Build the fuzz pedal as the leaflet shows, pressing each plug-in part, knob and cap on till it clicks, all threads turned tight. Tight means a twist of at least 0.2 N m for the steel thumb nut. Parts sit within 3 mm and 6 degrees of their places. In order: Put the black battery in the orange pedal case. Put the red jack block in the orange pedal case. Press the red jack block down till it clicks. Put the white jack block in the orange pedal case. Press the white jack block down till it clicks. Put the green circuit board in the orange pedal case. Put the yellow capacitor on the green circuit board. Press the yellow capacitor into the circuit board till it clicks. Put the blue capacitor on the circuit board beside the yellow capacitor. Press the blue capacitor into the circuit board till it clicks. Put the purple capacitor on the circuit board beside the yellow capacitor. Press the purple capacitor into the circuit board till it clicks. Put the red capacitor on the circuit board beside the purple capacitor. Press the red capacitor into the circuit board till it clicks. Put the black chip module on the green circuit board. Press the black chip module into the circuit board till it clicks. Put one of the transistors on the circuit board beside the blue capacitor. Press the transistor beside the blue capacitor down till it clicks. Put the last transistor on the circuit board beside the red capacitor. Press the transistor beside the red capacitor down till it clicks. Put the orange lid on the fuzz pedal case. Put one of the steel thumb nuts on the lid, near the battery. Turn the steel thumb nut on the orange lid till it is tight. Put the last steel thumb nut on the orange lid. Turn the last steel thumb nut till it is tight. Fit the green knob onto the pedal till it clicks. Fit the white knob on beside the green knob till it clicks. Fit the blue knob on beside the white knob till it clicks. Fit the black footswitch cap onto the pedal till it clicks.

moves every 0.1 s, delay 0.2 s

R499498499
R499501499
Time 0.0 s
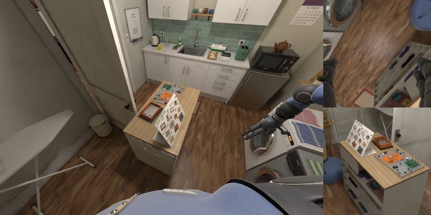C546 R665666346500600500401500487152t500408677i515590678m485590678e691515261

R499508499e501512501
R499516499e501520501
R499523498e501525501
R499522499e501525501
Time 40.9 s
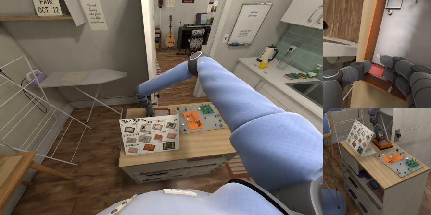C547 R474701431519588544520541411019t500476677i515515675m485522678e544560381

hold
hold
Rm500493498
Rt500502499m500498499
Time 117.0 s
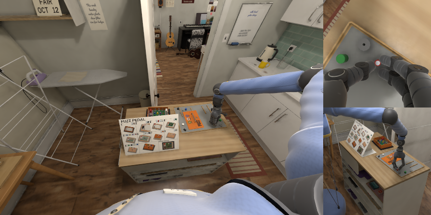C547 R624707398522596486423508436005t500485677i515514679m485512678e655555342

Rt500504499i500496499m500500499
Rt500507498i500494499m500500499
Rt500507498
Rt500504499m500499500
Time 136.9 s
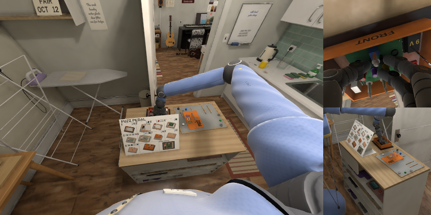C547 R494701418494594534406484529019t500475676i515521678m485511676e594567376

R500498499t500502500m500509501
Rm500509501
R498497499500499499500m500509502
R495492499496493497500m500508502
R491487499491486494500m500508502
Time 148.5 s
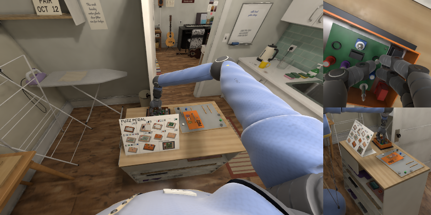C547 R482702419486599491408483465003t500486677i515514678m485509676e578564380

R499498499
Rm500502501
Rm500502501
R498494497501500498500i500501500m500503501
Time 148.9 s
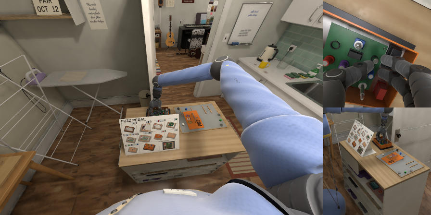C547 R481701419486599491408483465010t500482677i515516678m485513676e578564380

R494483493503500495500m500503501
R491481490505500492500e479482504
R489492488506500490500
R491503491505500492500
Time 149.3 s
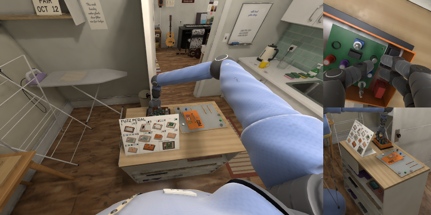C547 R480697417490599494407489465012t500482677i515517678m485516678e574559381

R495509494m500501500
R500508498501500498500
R502509499
R501510499
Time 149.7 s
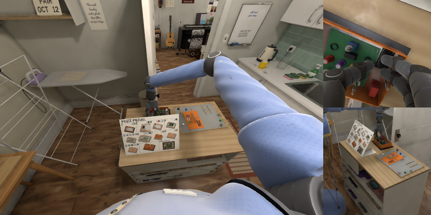C547 R478699415499600499407499464011t500483676i515517678m485517678e568560382

Rt500496502
Rt500494503
Rt500493503
Rt500492504
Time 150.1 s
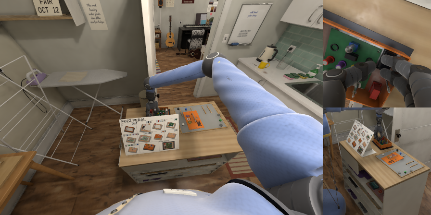C546 R478700416500600500407500464008t500486674i515517678m485517678e566560382

R500508498t500492504
R501509498t500491504
Rt500490505
Rt500489505
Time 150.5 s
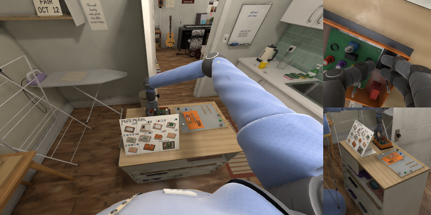C546 R478700416501600500407501464009t500485674i515517678m485517678e566560382

Rt500488505
Rt500487505
Rt500487506
Rt500486506
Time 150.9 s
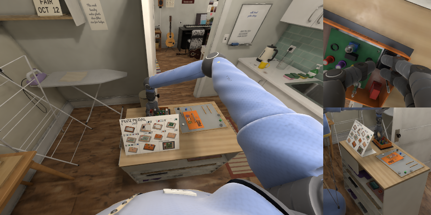C546 R478700416501600500407501464009t500485675i515517678m485517678e566560382

R501510498t500486506
R501510497t500486506
hold
Rt500486505
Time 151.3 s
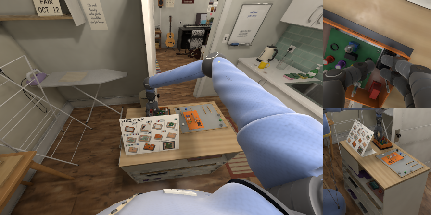C546 R478700416501600500407501464011t500484676i515517678m485517678e566560383

Rt500486505
Rt500485505
R501504498
R500488498
R504473500499498501500t500485504i500501500m500501500
R511461502499495502500t500500499e518473500
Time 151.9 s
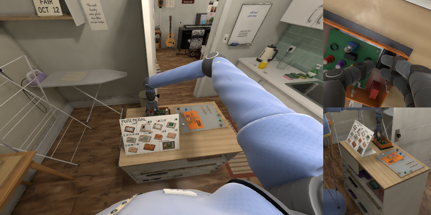C547 R478699416501600500407501464016t500478678i515517678m485517678e567559382

R524465503499490502500t500509496
R537480507498483502500t500511496
R546495510498479502500
R549500513498478502500t500504499
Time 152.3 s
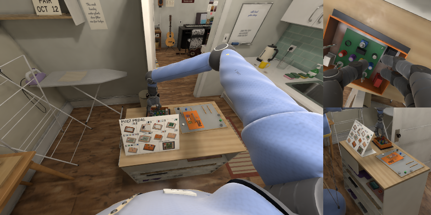C547 R486686417499600499411498454020t500475678i515518678m485518678e579548381

R549500512498478502500e531490493
R549499511499478502500e530490492
R549498511499478502500e528491492
R548498510499479502500e526493492
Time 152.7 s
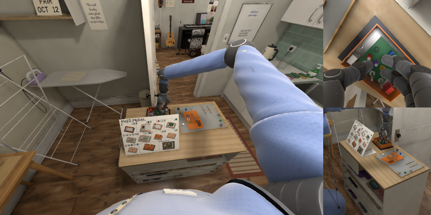C547 R507686422496600495432494427015t500480677i515518678m485518678e593544377

R549499511500479503500e530499490
R550500511500478503500e532507489
R547505511500479503500e525509491
R540514510500481502500e520521493
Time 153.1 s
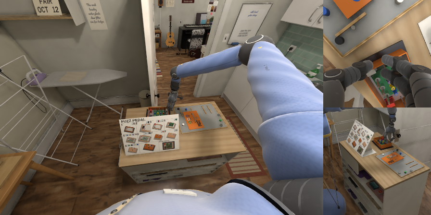C547 R528686428493600493459491409015t500480677i515518678m485518678e608542373

R530523507500486501500e513528497
R516527502e502525500
R503521501501498500500e495517503
R499511498e496510503
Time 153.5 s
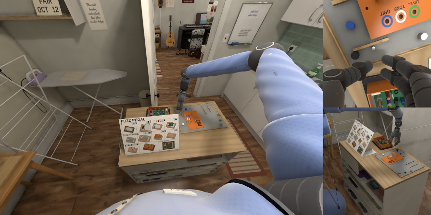C547 R544694432492599490483489402015t500480677i515518678m485518678e613550370

hold
hold
hold
R499509499
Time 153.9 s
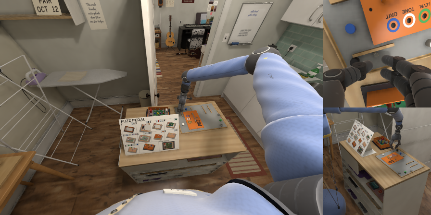C547 R544698432492599491484490402015t500481677i515518678m485518678e613551370

R499519499
R500522499
R500516499
R500508498
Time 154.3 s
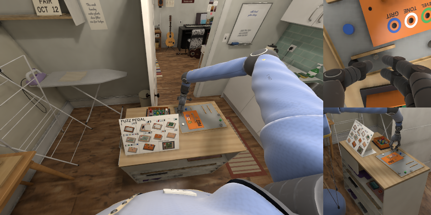C547 R544703432492599491483490402015t500481677i515518678m485518678e611555371

R500501498500501500500
hold
Rt500504500i500496500m500496500
Rt500505500i500495500m500495500
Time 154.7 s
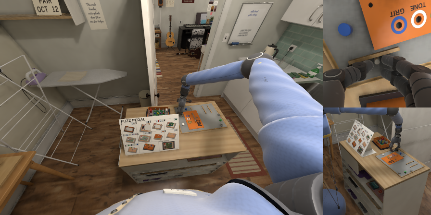C547 R545707432492599491483490402014t500481676i515518678m485518678e611557371

Rt500505500i500495500m500495500
Rt500505500i500495500m500495500
Rt500505500i500494500m500495500
Rt500499500i500499499m500495500
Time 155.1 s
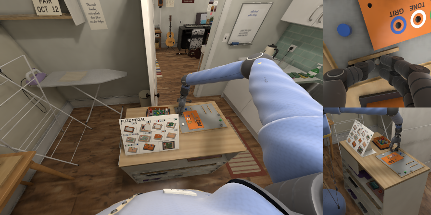C547 R545707432492599491483489402006t500486677i515515679m485513678e611557371

Rt500501499i500497498m500499499
Rt500505498i500495498m500499499
Ri500494498m500499499
hold
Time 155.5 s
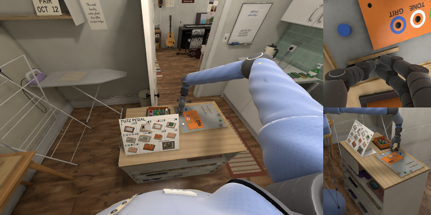C547 R545707432492599491483489402003t500486677i515514678m485509678e611557371

hold
R497483498t500503499
R492468497501499500500t500502499i500495498m500501500
R478465492502495501500
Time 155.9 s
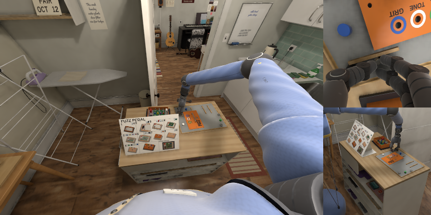C547 R545706432492599491483489402000t500488676i515514679m485508677e612556371

R463472485504490503500
R455477483505488503500
R453481483505488503500e487489505
R452482483504489503500e485487507
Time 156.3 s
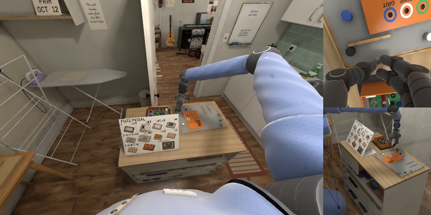C547 R536695429491599494490493401001t500488676i515514678m485509677e613550371

R454483482504489503500e485490506
R453482482505488503500
R457487482505489503500
R468498488504492502500
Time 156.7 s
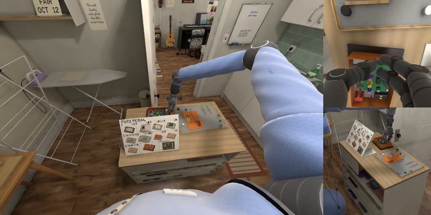C547 R514688421487599500510501401001t500488676i515514678m485509677e605544374

R481512492502496502500
R492511496
R498503499
hold
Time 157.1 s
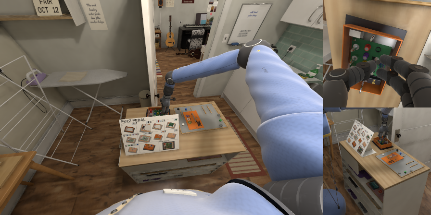C547 R502689416484599503520506402001t500488676i515514678m485509677e602547375

hold
hold
hold
R499508500499500498500
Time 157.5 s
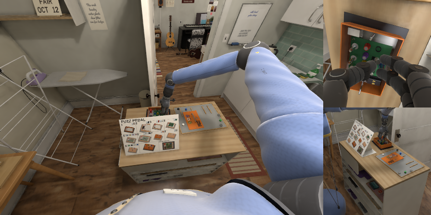C547 R502689416483599503520506402001t500488676i515514678m485509677e602547375

R499516500498500497500
R498520501498500497500
R499519501498500497500e482510506
R500517500498500497500e482508505
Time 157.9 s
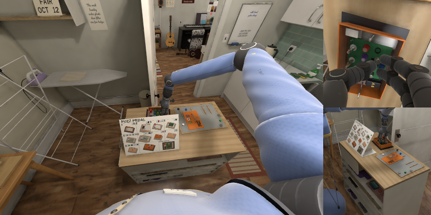C547 R502694417486599501520503402001t500488676i515514678m485509677e597550377

R499514500499500497500e485511504
R499509499
R499505499
R500501499
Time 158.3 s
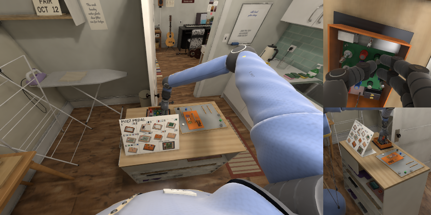C547 R502701417489599498520500402001t500488676i515514678m485509677e592553378

R500499498
R500499497
R500499497499500499500
R499500500495500496500
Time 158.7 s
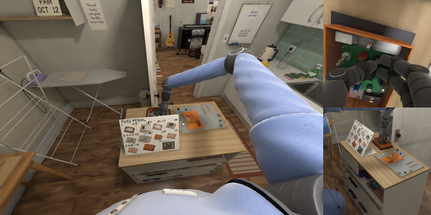C547 R502703417490599498520500402001t500488676i515514678m485509677e592554378

R497500502490500492500
R496500503489500490500
R496500502491500492500t500502499i500497499
R498499500495500495500t500501500i500499500
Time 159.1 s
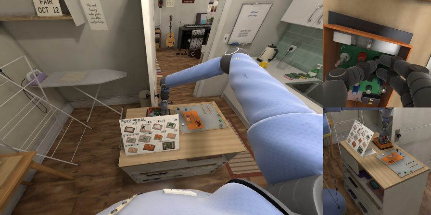C547 R502703417497599489520489403001t500488676i515514678m485509677e579555380

Rt500499500i500501500m500501500
R500497497t500497500i500502500m500503500
R500497496t500496500i500503500m500504500
R499497498t500496500i500503500m500504500
